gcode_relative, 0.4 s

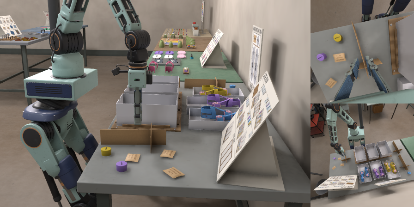R 382 -196 102, -1 1 -100, -18 98 1, 25. Base. Camera 678 -1384 524, -18 94 -29, 98 19 0

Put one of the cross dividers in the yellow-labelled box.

G91 G1 X2.9 Y0.6 Z-22.4 A-0.6 B0.1 C0.5 S25.0
